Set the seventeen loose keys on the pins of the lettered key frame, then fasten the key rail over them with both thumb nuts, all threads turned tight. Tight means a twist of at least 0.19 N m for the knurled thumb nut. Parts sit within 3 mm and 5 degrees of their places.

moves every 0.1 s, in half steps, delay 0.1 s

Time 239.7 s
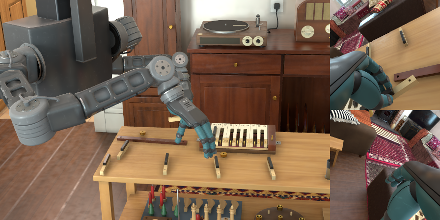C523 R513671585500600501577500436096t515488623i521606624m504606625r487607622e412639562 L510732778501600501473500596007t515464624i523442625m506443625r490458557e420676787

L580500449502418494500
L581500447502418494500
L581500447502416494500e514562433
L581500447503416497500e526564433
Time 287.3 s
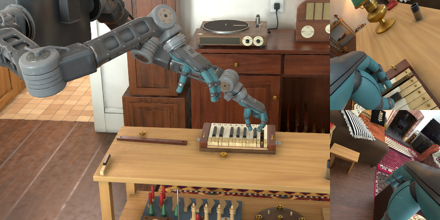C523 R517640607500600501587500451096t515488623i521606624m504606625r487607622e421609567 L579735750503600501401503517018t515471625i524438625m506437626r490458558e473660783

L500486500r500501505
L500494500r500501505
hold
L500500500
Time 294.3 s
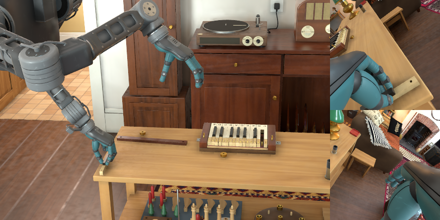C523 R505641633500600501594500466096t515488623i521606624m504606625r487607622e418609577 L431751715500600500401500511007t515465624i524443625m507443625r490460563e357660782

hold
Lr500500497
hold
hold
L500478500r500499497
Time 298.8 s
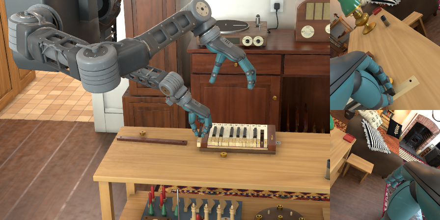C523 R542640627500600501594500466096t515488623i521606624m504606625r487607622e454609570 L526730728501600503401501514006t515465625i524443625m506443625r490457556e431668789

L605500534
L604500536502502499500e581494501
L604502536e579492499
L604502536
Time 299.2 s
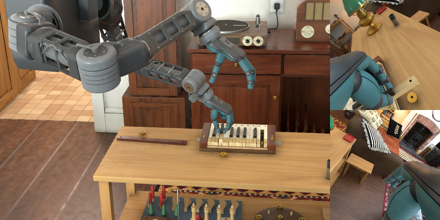C523 R542640627500600501594500466096t515488623i521606624m504606625r487607622e454609570 L548730736502600504401501516006t515465625i524443625m506443625r490457556e447668789

L603502534501500498500
L602500536503502497500
L602502536
L600502535
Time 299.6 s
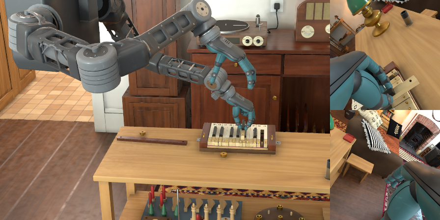C523 R542641627500600501594500466096t515488623i521606624m504606625r487607622e454609570 L569731743503600505401502517006t515465625i524443625m506443625r490457556e463666786

L585506529
L565512522501500498500t501488496i499504499m499508496
L536522512
L514528504
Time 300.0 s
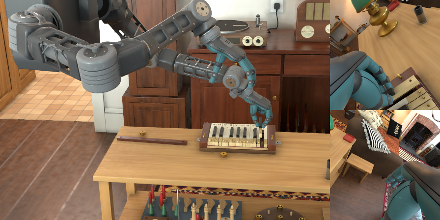C523 R542640627500600501594500466096t515488623i521606624m504606625r487607622e454609570 L586733748503600506401502517006t515465625i523443625m506443625r490457556e477664780

L502520501
hold
hold
L500500500
L500502500500502500500
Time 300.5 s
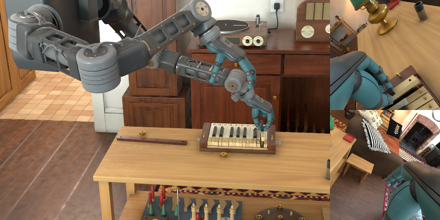C523 R542640627500600501594500466096t515488623i521606624m504606625r487607622e454609570 L586736749503600506401503517006t515465625i523442626m506444625r490457556e478664778

L502504501499506504500
L504504501496510507500
L502504501
L502504501
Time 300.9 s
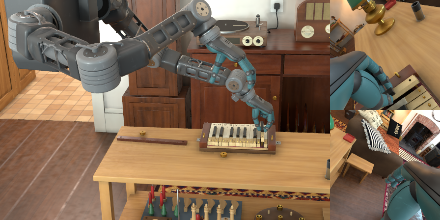C523 R542641627500600501594500466096t515488623i521606624m504606625r487607622e454609570 L587737748501600504402500520006t515465625i523442626m506444625r490457556e480663778

L498506499t499489496
L500504500
L500506500
L501508498
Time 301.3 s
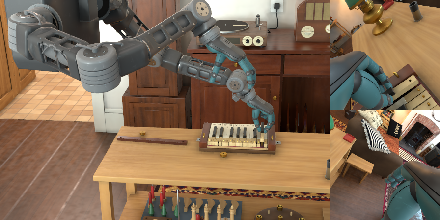C523 R542641626500600501594500466096t515488623i521606624m504606625r487607622e454609570 L587738748501600504402500521006t514465624i523443626m506444625r490457556e481663778

L501510498
L501510498
L500508500
hold
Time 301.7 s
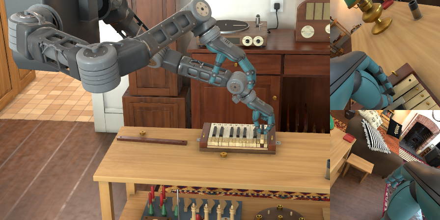C523 R542641626500600501594500466096t515488623i521606624m504606625r487607622e454609570 L587740748501600504402500521006t514465624i523443626m506444625r490457556e481663777

hold
hold
hold
hold
L498500499
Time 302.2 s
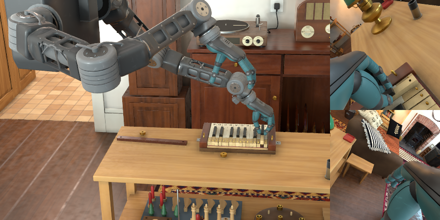C523 R542641627500600501594500466096t515488623i521606624m504606625r487607622e454609570 L587740748501600504402500521006t514465624i523443626m506444625r490457556e481663777

hold
hold
hold
L499502502498500501500
L499506502
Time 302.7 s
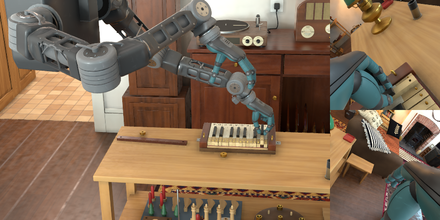C523 R542641627500600501594500466096t515488623i521606624m504606625r487607622e454609570 L587740748501600504402500521006t514465624i523443626m506444625r490457556e481663777

L499510502496498501500
L499514502496498501500
L499512502496500501500
L499508502t500491498i500503499m500505498
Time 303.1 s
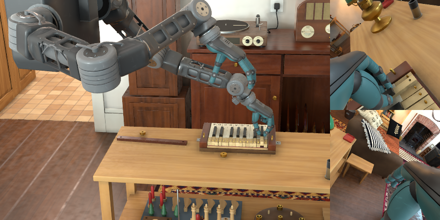C523 R542641626500600501594500466096t515488623i521606624m504606625r487607622e454609570 L586742748500600501402500520006t514465624i523443626m506444625r490457556e481663776

L499504502498500499500t500497499i500501499m500502499
Lt500501500i500499500m500499500
Lt500503500i500497500m500497500
Lt500504500i500496500m500496500
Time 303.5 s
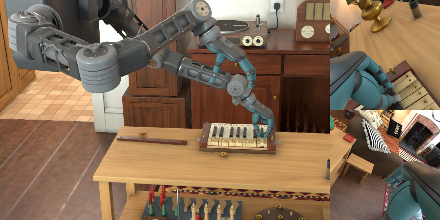C523 R542640627500600501594500466096t515488623i521606624m504606625r487607622e454609570 L587743749500600499402500521008t515466625i524442625m506443625r490457556e481663776

hold
Lt500503500
Lt500503500
hold
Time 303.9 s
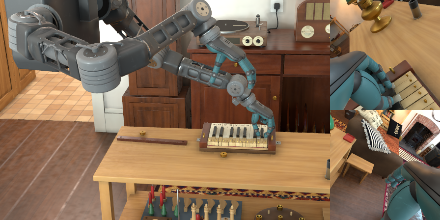C523 R542640627500600501594500466096t515488623i521606624m504606625r487607622e454609570 L587743749500600499402500521014t515468624i524438625m506439625r490457556e481663776

Lt500503500
Lt499503500
Lt499504500
Lt499504501
L498498499
L498480499
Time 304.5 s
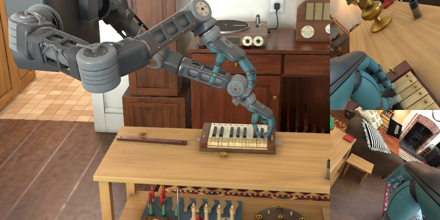C523 R542640626500600501594500466096t515488623i521606624m504606625r487607622e454609570 L587743748500600499402500521016t514469624i524438625m506439625r490457556e481663776

L491460502500498500500t500510501i500493500m500493500r500501502
L461450506499488502500t501513500i500490500m500489500r500502506
L428452512499476502500t501507500r500503507
L401472515500466500500t501501500r500502506
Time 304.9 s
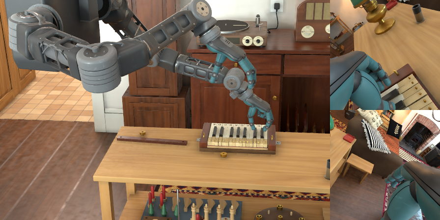C523 R542640627500600501594500466096t515488623i521606624m504606625r487607622e454609570 L582735749499600499401500515033t514479625i524431625m506431625r490458560e477663781

L392488516500460500500i500499500r500501504
L388498517500456500500r500500503
L387500519500456500500
L385502519500456500500e393516498
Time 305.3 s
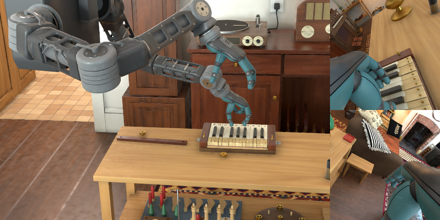C523 R542640626500600501594500466096t515488623i521606624m504606625r487607622e454609570 L560732753500600499401500487035t515479625i524428625m506428625r490460565e456667788

L385502519499456502500
L387502519499458502500
L387502519500458500500
L385502519500456500500
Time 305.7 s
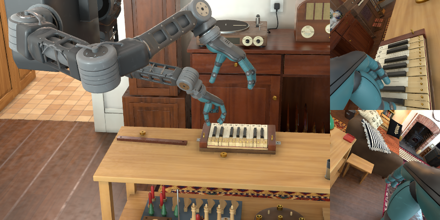C523 R542640627500600501594500466096t515488623i521606624m504606625r487607622e454609570 L536732757500600499409500458035t515478625i524428625m506428625r490460566e434670786

L385502519501456502500e401492467
L387502519501458502500e405484468
L389502520500458500500e409476469
L388504517499458502500e420466489
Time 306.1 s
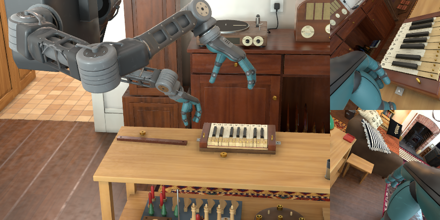C523 R542640627500600501594500466096t515488623i521606624m504606625r487607622e454609570 L513732762501600500427500432035t515478625i524428625m506428625r490460566e413668780

L386502517499458502500e435458510
L389500520501458502500e441454517
L387502519501456502500e447452519
L388504517499456502500e453448520
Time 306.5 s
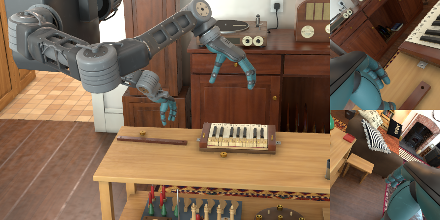C523 R542641627500600501594500466096t515488623i521606624m504606625r487607622e454609570 L489732766500600500450500413035t515478625i524428625m506428625r490460566e397660780

L390510518500458500500e455448515
L402528517500468500500e460460504
L418548513499478502500e482472512
L448552509e502490515
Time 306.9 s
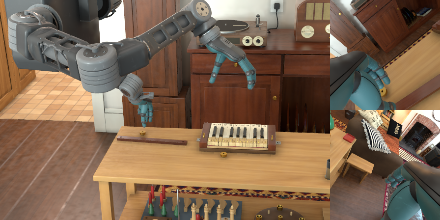C523 R542641627500600501594500466096t515488623i521606624m504606625r487607622e454609570 L467736769501600500475500403035t515478625i524428625m506428625r490460566e388650783

L478542504500496500500e509504506
L496526501
hold
hold
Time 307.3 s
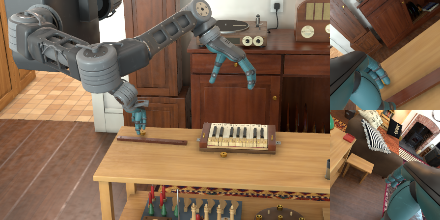C523 R542641626500600501594500466096t515488623i521606624m504606625r487607622e454609570 L463743770501600500478500402035t515478625i524428625m506428625r490460566e388649784

hold
L502520499499502502500
L502540499
L502546499
